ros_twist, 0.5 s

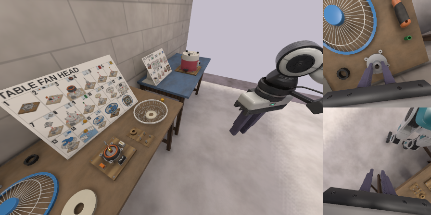R 380 -300 229, 0 0 -100, -17 98 0, 28. L 267 731 43, 0 0 -100, -70 72 0, 31. Base. Camera 153 -3 568, 73 -3 -68, -4 -100 0

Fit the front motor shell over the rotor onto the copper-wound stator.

right_twist: {linear: {x: 0.000, y: 0.000, z: 0.000}, angular: {x: 0.00, y: 0.00, z: 0.00}}
right_gripper: {position: 0.028}
left_twist: {linear: {x: 0.035, y: -0.135, z: 0.130}, angular: {x: 0.01, y: -0.01, z: -0.55}}
left_gripper: {position: 0.000}
cmd_vel: {linear: {x: 0.000, y: 0.000}, angular: {z: 0.000}}
